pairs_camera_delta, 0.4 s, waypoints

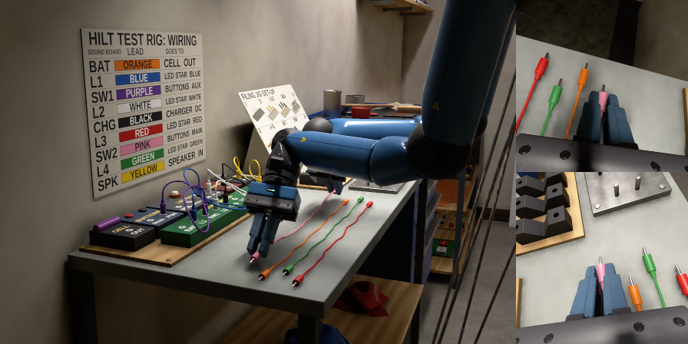R 201 40 1435, 29 57 77, 88 16 -44, 11. L 0 138 1002, -29 85 -45, -93 -13 35, 11. Base. Camera 1236, -1 -98 -22

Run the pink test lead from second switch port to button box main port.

R: position x=-31 y=-90 z=-30 rotation rx=-9.0 ry=+3.2 rz=+22.9 grip=-11 | L: position x=-34 y=-99 z=+1 rotation rx=+22.4 ry=-10.4 rz=+2.8 grip=-11 | base forward=+0 left=+0 turn_left=+0.0
